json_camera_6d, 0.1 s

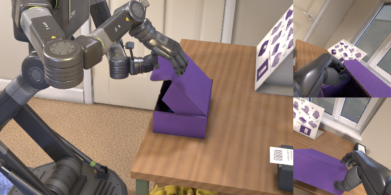R 69 -96 1520, 7 71 71, 97 12 -22, 59, tips 15 10 125, 21 84 126, 4 84 125, -12 84 121, -27 87 109. L 123 -117 1735, 91 35 -21, -40 65 -64, 0, tips 17 -39 124, 23 -53 125, 5 -49 125, -12 -51 120, -28 -49 109. Base. Camera 1662, 2 -86 -50
{"right": {"position": [0.069, -0.096, 1.520], "rotation": [0.242, -0.699, 0.673, 0.968, 0.122, -0.221], "gripper": 0.059, "thumb": [0.015, 0.010, 0.125], "index": [0.021, 0.084, 0.126], "middle": [0.004, 0.084, 0.125], "ring": [-0.012, 0.084, 0.121], "little": [-0.027, 0.087, 0.109]}, "left": {"position": [0.123, -0.117, 1.735], "rotation": [0.091, -0.671, -0.736, -0.397, 0.653, -0.645], "gripper": 0.000, "thumb": [0.017, -0.039, 0.124], "index": [0.023, -0.053, 0.125], "middle": [0.005, -0.049, 0.125], "ring": [-0.012, -0.051, 0.120], "little": [-0.028, -0.049, 0.109]}, "base": [0.000, 0.000, 0.000]}

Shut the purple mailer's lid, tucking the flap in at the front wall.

{"right": {"position": [0.080, -0.125, 1.568], "rotation": [0.218, -0.618, 0.755, 0.973, 0.078, -0.217], "gripper": 0.059, "thumb": [0.015, 0.009, 0.124], "index": [0.021, 0.084, 0.126], "middle": [0.004, 0.083, 0.125], "ring": [-0.013, 0.084, 0.121], "little": [-0.028, 0.086, 0.109]}, "left": {"position": [0.123, -0.114, 1.736], "rotation": [0.096, -0.663, -0.742, -0.405, 0.655, -0.638], "gripper": 0.000, "thumb": [0.013, -0.062, 0.113], "index": [0.020, -0.038, 0.118], "middle": [0.004, -0.041, 0.121], "ring": [-0.012, -0.051, 0.119], "little": [-0.027, -0.049, 0.109]}, "base": [0.000, 0.000, 0.000]}
